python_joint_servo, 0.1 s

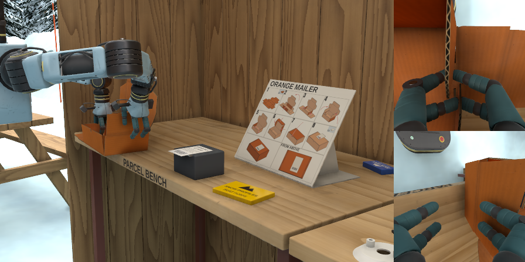R joints 104 52 -112 112 109 -53 -33, 453 -99 957, 5 46 -89, 9 88 46, 59, tips 19 -38 120, 19 38 120, -19 38 120, -19 -37 119. L joints 83 50 -96 98 84 -79 -47, 485 223 882, 0 0 -100, 10 100 0, 0, tips 20 -4 120, 19 -17 128, -19 -6 105, -19 7 105. Torso joints 697. Base. Camera -294 -1544 1289, 56 80 -20, 82 -58 0
right.servo_j([1.809, 0.906, -1.950, 1.947, 1.897, -0.921, -0.577])
right.gripper.move(0.059)
right.move_thumb(0.019, -0.038, 0.120)
right.move_index(0.019, 0.038, 0.120)
right.move_middle(-0.019, 0.038, 0.120)
right.move_ring(-0.019, -0.037, 0.119)
left.servo_j([1.457, 0.880, -1.676, 1.719, 1.467, -1.386, -0.814])
left.gripper.move(0.000)
left.move_thumb(0.020, -0.004, 0.120)
left.move_index(0.019, -0.017, 0.128)
left.move_middle(-0.019, -0.006, 0.105)
left.move_ring(-0.019, 0.007, 0.105)
torso.move(0.697)
base.move(0.000, 0.000, 0.000)

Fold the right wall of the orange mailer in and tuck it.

right.servo_j([1.747, 0.809, -1.908, 1.906, 1.903, -0.830, -0.537])
right.move_thumb(0.019, -0.038, 0.119)
right.move_index(0.019, 0.037, 0.119)
right.move_ring(-0.019, -0.038, 0.119)
left.servo_j([1.456, 0.872, -1.679, 1.711, 1.467, -1.389, -0.811])
left.move_thumb(0.019, -0.023, 0.100)
left.move_index(0.019, 0.004, 0.119)
left.move_middle(-0.019, 0.003, 0.098)
left.move_ring(-0.019, -0.002, 0.099)
